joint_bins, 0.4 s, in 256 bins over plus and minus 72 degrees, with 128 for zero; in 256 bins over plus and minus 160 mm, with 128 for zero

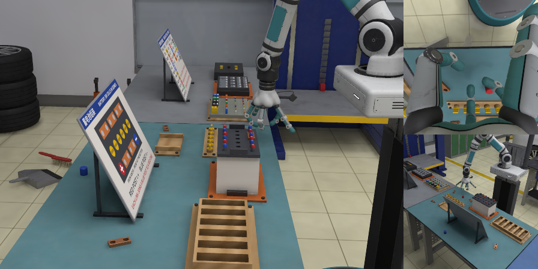R joints 45 40 123 -2 16 -73, 349 -294 56, -1 -1 -100, 87 50 -1, 46, tips 0 -31 132, 112 -37 130, 18 25 132, -18 25 133, -113 -37 129. Torso joints 774. Base. Camera 661 1506 684, -4 -94 -34, -100 4 1

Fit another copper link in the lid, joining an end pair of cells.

105 127 131 131 127 69 75 128 128 128 128 128 128 128 128 128 128 128 128 128 128 128 128 128 128 128
